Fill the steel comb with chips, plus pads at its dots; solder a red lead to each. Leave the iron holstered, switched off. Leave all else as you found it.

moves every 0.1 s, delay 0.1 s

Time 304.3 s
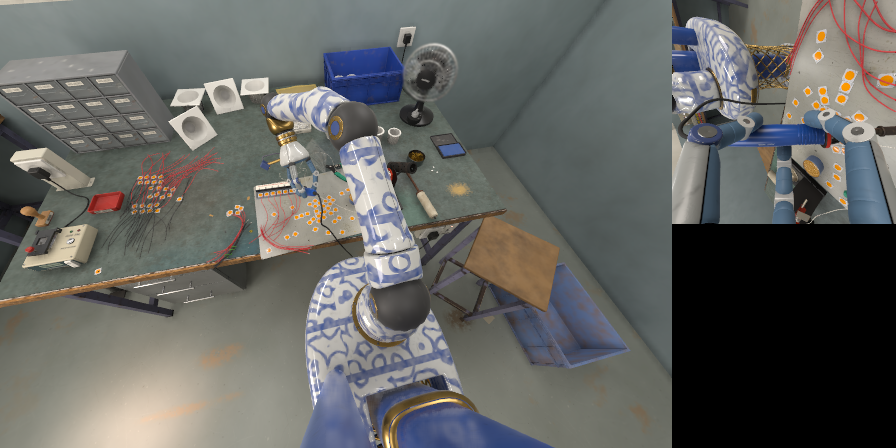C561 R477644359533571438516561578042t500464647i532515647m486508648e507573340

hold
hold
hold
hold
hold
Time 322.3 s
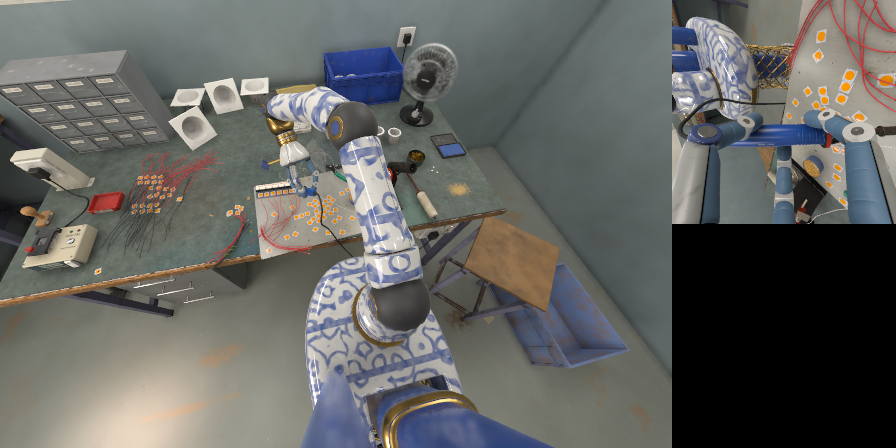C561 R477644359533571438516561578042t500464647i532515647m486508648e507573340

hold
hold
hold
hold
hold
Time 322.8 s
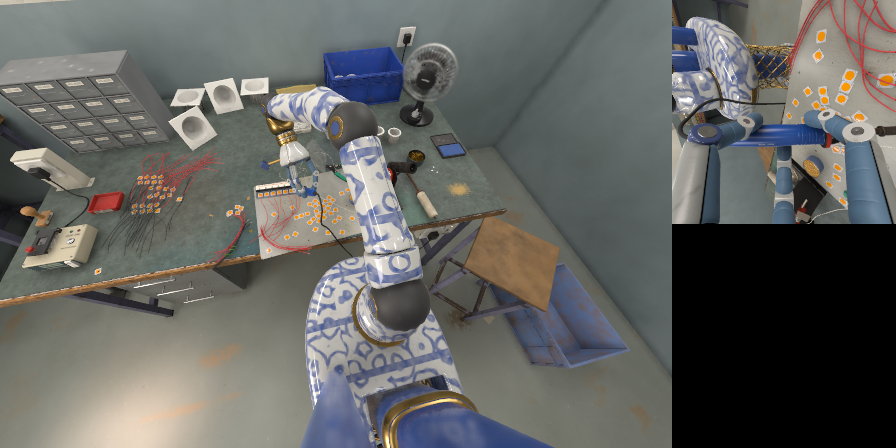C561 R477644359533571438516561578042t500464647i532515647m486508648e507573340

hold
hold
hold
hold
hold
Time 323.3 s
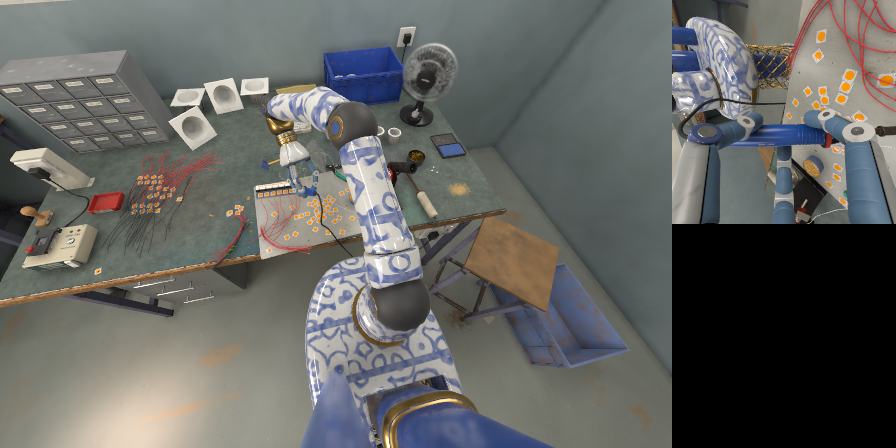C561 R477644359533571438516561578042t500464647i532515647m486508648e507573340

hold
hold
hold
hold
hold
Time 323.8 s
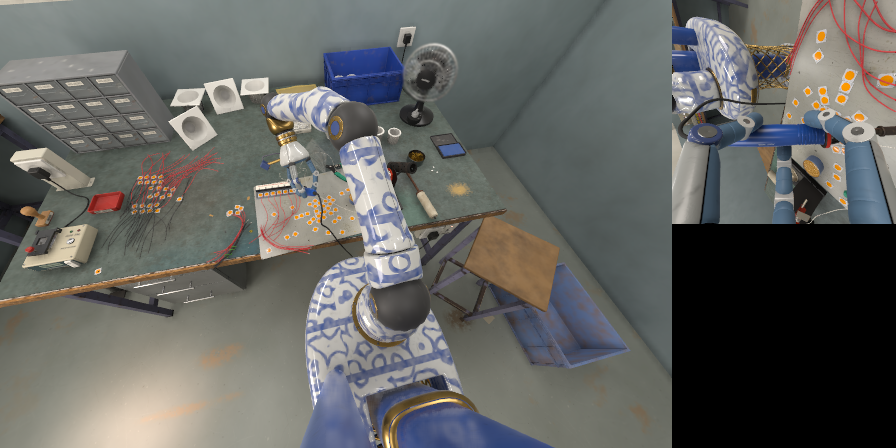C561 R477644359533571438516561578042t500464647i532515647m486508648e507573340

hold
hold
hold
hold
hold
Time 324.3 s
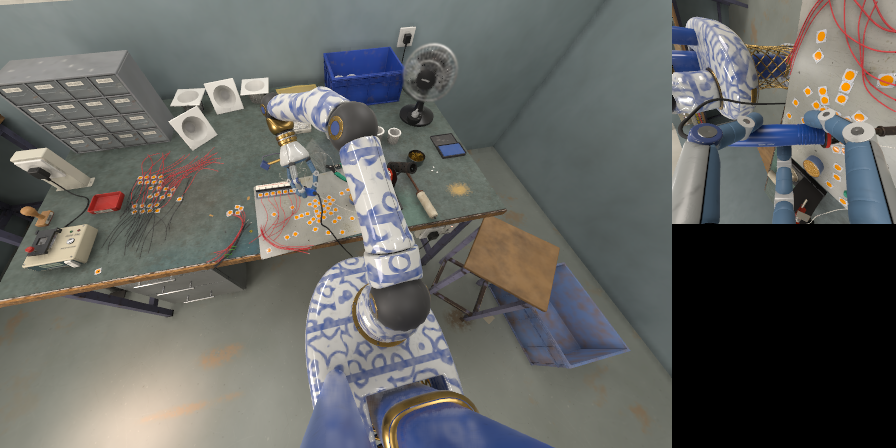C561 R477644359533571438516561578042t500464647i532515647m486508648e507573340

hold
hold
hold
hold
hold
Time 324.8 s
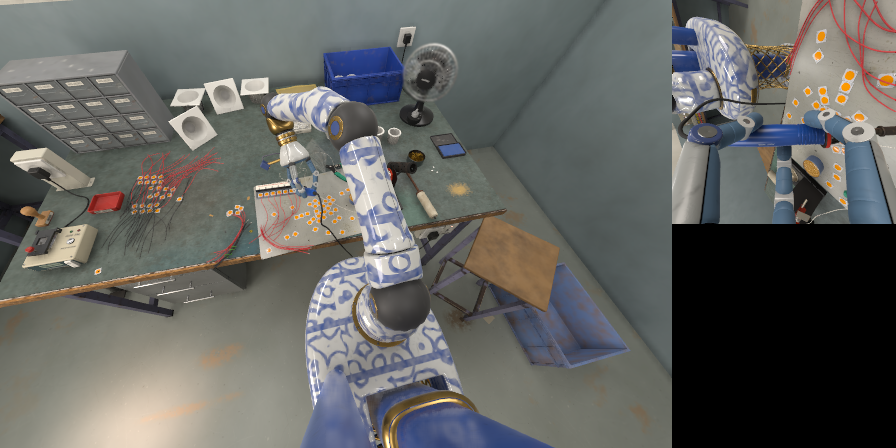C561 R477644359533571438516561578042t500464647i532515647m486508648e507573340

hold
hold
hold
hold
hold
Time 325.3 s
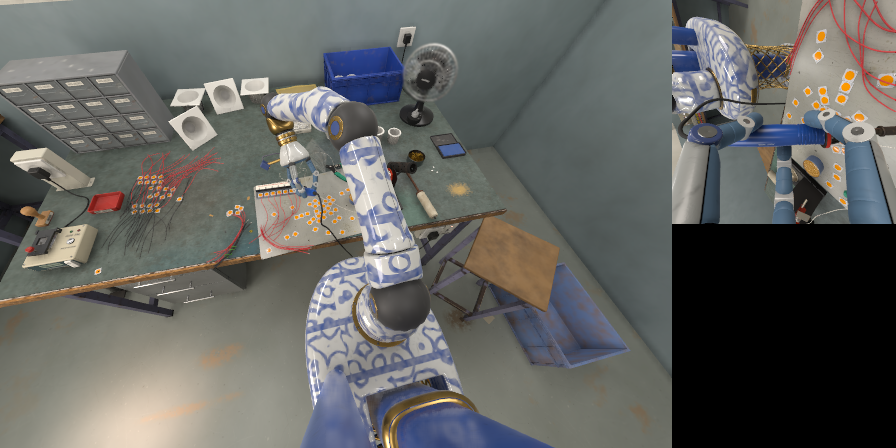C561 R477644359533571438516561578042t500464647i532515647m486508648e507573340

hold
hold
hold
hold
hold
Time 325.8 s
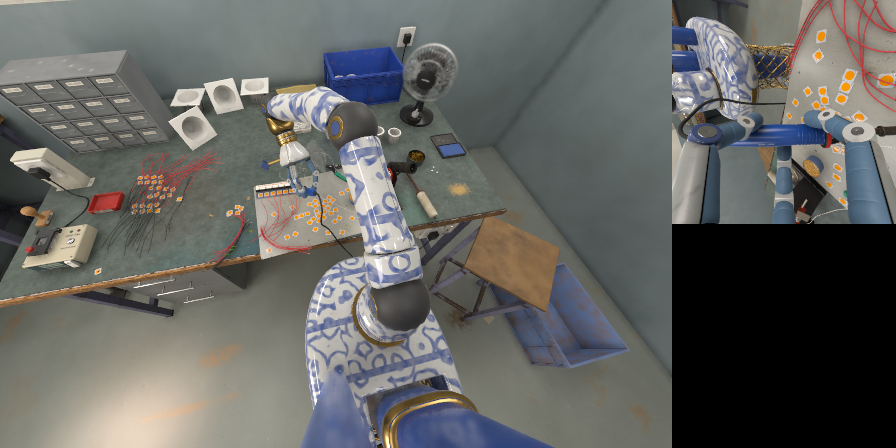C561 R477644359533571438516561578042t500464647i532515647m486508648e507573340

hold
hold
hold
hold
hold
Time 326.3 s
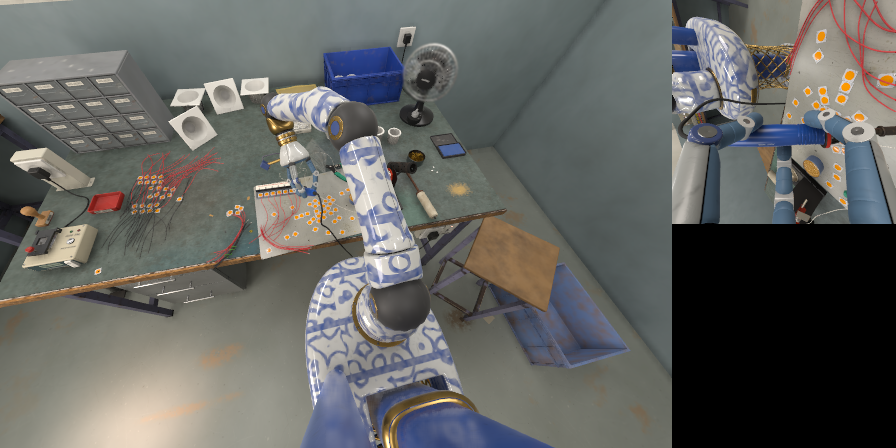C561 R477644359533571438516561578042t500464647i532515647m486508648e507573340

hold
hold
hold
hold
hold
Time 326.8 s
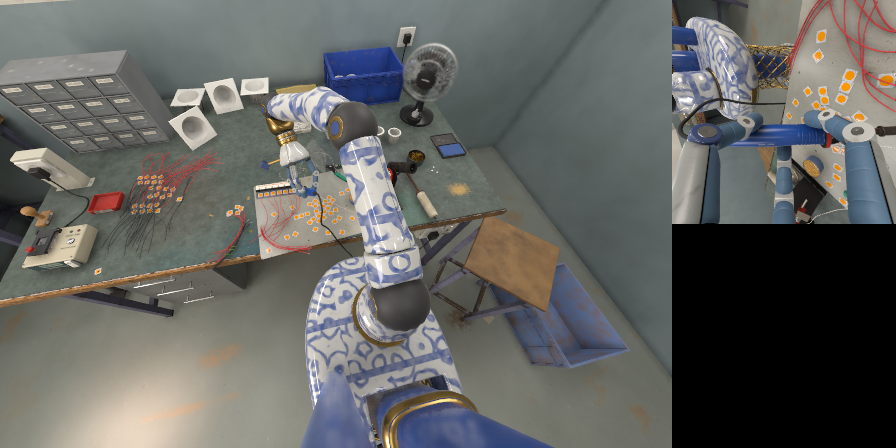C561 R477644359533571438516561578042t500464647i532515647m486508648e507573340

hold
hold
hold
hold
hold
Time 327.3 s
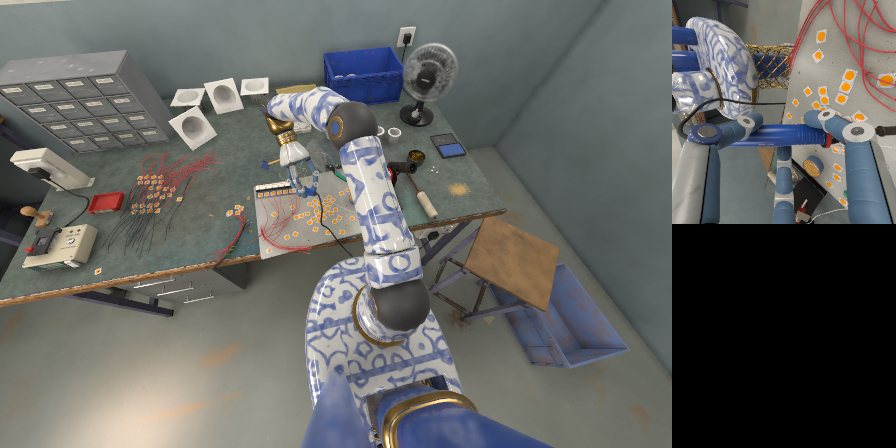C561 R477644359533571438516561578042t500464647i532515647m486508648e507573340

hold
hold
hold
hold
hold
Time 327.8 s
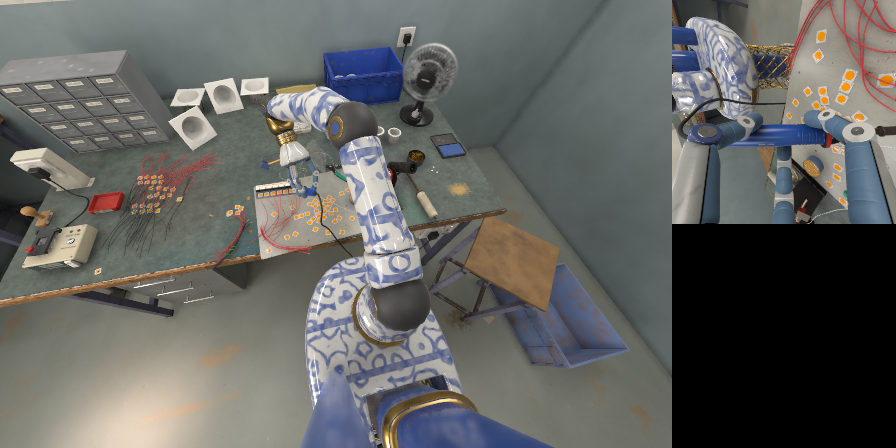C561 R477644359533571438516561578042t500464647i532515647m486508648e507573340

hold
hold
hold
hold
hold
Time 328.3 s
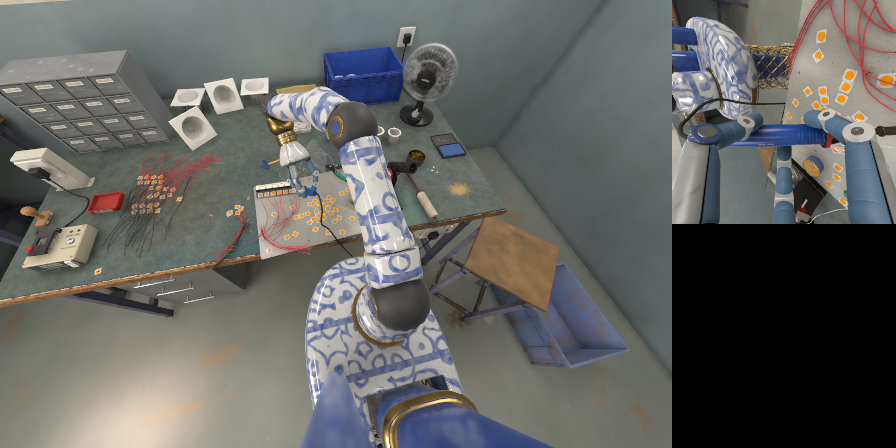C561 R477644359533571438516561578042t500464647i532515647m486508648e507573340

hold
hold
hold
hold
hold
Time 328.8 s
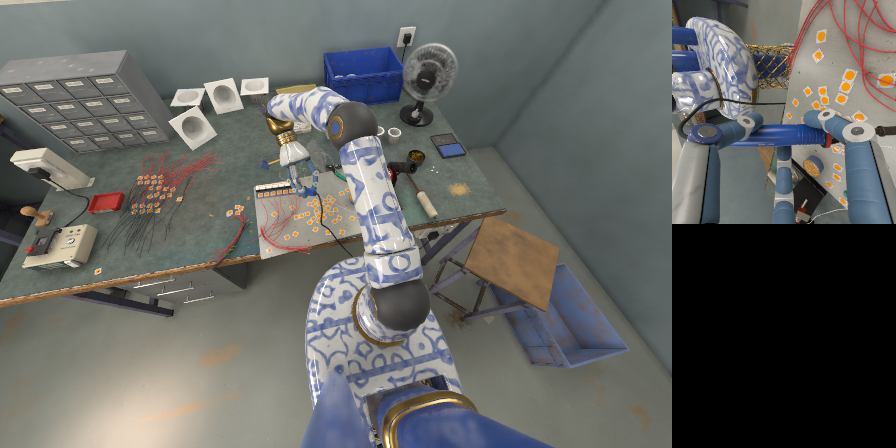C561 R477644359533571438516561578042t500464647i532515647m486508648e507573340

hold
hold
hold
hold
hold
